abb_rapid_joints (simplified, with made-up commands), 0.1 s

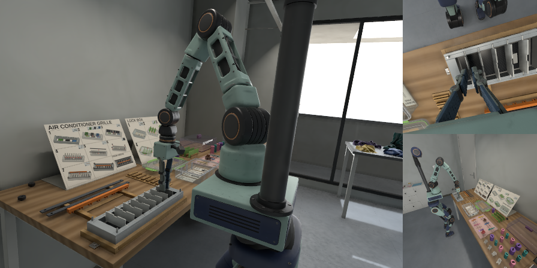R joints 34 30 20 132 -27 21 8, 367 -100 836, 1 0 -100, -1 100 0, 14. Torso joints 359. Base. Camera -138 610 1211, 44 -88 -17, -88 -46 8
MoveAbsJ [34.3,29.7,19.6,132.3,-26.8,21.2,7.7], v10, fine, tool0;
g_MoveTo 14.0;
Set_torso [358.6];
Set_base [0.0,0.0,0.0];

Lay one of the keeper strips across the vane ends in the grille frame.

MoveAbsJ [35.8,28.7,23.1,130.1,-25.9,25.0,3.4], v150, fine, tool0;
Set_base [-0.1,-0.1,0.0];
